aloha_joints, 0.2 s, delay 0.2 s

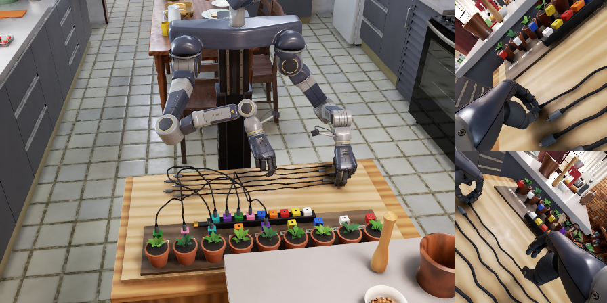R joints 12 63 -80 101 30 -84 62, 464 63 103, 3 3 -100, 94 33 4, 26, tips 15 26 124, 24 67 126, 6 67 125, -10 40 66, -22 39 60. L joints 81 37 -73 104 37 -74 3, 478 336 38, 0 -1 -100, -100 3 0, 7, tips 15 -35 125, 24 -57 126, 6 -58 125, -10 -40 57, -21 -40 52. Torso joints 625. Base. Camera 1816 -194 1125, -82 7 -56, 9 100 -2
[1.409, 0.649, -1.276, 1.812, 0.643, -1.292, 0.048, 0.08, 0.015, -0.035, 0.125, 0.024, -0.057, 0.126, 0.006, -0.058, 0.125, -0.010, -0.040, 0.057, -0.021, -0.040, 0.052, 0.216, 1.097, -1.393, 1.761, 0.526, -1.467, 1.074, 0.27, 0.015, 0.026, 0.124, 0.024, 0.067, 0.126, 0.006, 0.067, 0.125, -0.010, 0.040, 0.066, -0.022, 0.039, 0.060, 0.625, 0.000, 0.000, 0.000]

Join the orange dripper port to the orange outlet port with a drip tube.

[1.368, 0.778, -1.135, 1.871, 0.864, -1.328, 0.045, 0.00, 0.017, -0.054, 0.118, 0.022, -0.047, 0.123, 0.006, -0.051, 0.122, -0.010, -0.041, 0.057, -0.021, -0.040, 0.052, 0.216, 1.097, -1.393, 1.761, 0.526, -1.468, 1.074, 0.27, 0.015, 0.026, 0.124, 0.024, 0.067, 0.125, 0.006, 0.067, 0.126, -0.010, 0.040, 0.066, -0.021, 0.039, 0.060, 0.625, 0.000, 0.000, 0.000]
